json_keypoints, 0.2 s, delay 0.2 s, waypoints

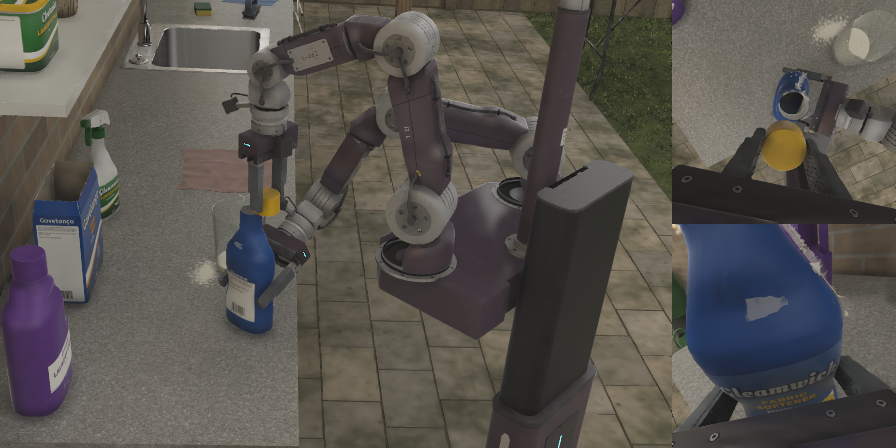R 381 310 87, -3 88 -47, 100 3 0, 99. L 338 293 302, 0 0 -100, 8 -100 0, 49. Camera -743 1357 1095, 57 -67 -48, -74 -67 6
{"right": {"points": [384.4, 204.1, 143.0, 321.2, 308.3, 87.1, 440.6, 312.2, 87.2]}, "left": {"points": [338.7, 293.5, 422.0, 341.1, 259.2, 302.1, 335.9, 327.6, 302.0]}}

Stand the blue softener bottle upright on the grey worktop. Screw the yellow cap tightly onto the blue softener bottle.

{"right": {"points": [385.1, 204.4, 142.9, 326.2, 308.4, 86.7, 436.3, 312.0, 86.1]}, "left": {"points": [377.7, 293.9, 411.8, 379.8, 264.4, 291.9, 375.7, 323.1, 291.8]}}
